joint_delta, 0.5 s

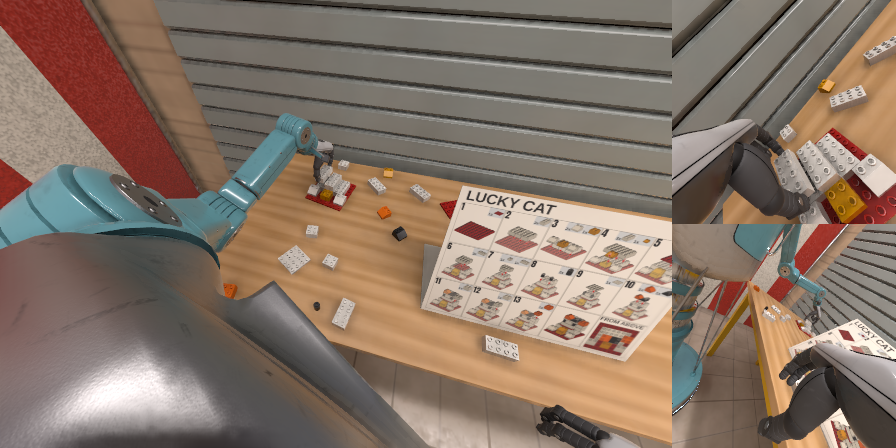R joints 3 57 -14 118 91 -62 -59, 343 -230 80, 3 17 -98, 17 97 17, 60, tips 15 10 125, 21 84 126, 4 85 125. L joints 25 37 8 79 29 -67 5, 537 521 67, 0 0 -100, -95 -31 0, 39, tips 15 -10 125, 15 -84 125, 7 -44 64. Torso joints 300. Base. Head 45 52. Camera 124 53 588, 43 43 -79, 71 -71 0

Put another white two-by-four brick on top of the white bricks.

Rt500500500i500500500m500500500 L498489494478493528496485t500490500i500510500m500500500 B500500500
